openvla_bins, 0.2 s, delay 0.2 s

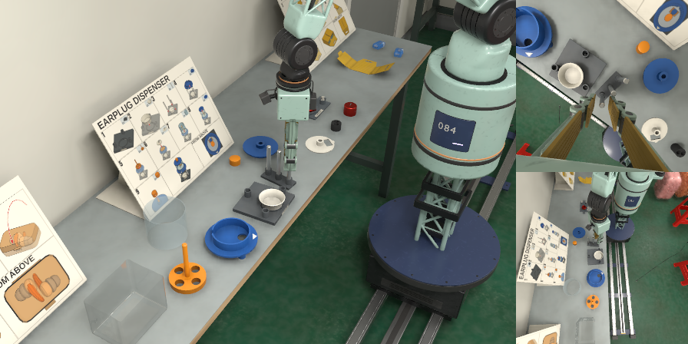R 89 -38 1730, 0 78 62, 2 -62 78, 34. Base. Camera 1141, 0 -78 -62

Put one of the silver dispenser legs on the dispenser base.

128 128 128 128 128 128 0 128 128 128
